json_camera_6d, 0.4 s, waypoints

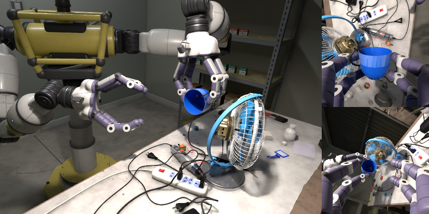R -81 -4 778, 98 12 -14, -12 99 0, 93, tips 29 -59 235, 29 59 235, -29 59 235, -29 -59 235. L 152 -37 839, 8 98 17, -72 -6 69, 86, tips 30 55 234, 29 -57 234, -29 -44 234, -29 42 233. Camera 1273, 5 -91 -41
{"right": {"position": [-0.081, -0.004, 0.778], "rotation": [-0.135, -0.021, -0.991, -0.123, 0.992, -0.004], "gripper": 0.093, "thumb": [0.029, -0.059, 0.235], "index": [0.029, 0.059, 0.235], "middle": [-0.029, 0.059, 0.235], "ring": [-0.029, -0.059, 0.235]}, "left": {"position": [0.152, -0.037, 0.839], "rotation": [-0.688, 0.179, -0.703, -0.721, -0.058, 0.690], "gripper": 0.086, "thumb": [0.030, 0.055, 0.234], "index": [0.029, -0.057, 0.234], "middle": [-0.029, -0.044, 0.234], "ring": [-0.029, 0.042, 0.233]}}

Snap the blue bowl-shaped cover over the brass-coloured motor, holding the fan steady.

{"right": {"position": [-0.081, -0.005, 0.778], "rotation": [-0.132, -0.020, -0.991, -0.124, 0.992, -0.004], "gripper": 0.093, "thumb": [0.029, -0.060, 0.235], "index": [0.029, 0.059, 0.235], "middle": [-0.029, 0.059, 0.235], "ring": [-0.029, -0.059, 0.235]}, "left": {"position": [0.140, -0.034, 0.826], "rotation": [-0.450, 0.178, -0.875, -0.892, -0.047, 0.449], "gripper": 0.071, "thumb": [0.029, 0.025, 0.226], "index": [0.029, -0.012, 0.223], "middle": [-0.029, -0.004, 0.220], "ring": [-0.029, 0.003, 0.220]}}
